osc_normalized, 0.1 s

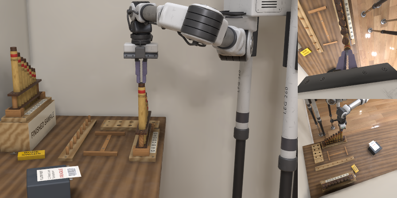R 534 -91 1020, 0 0 -100, -94 33 0, 8. Base. Camera 898 1299 1308, -26 -93 -24, -96 27 -1

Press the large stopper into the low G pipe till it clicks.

[0.003, 0.001, 0.020, 0.000, 0.000, 0.000, 0.84, 0.000, 0.000, 0.000]
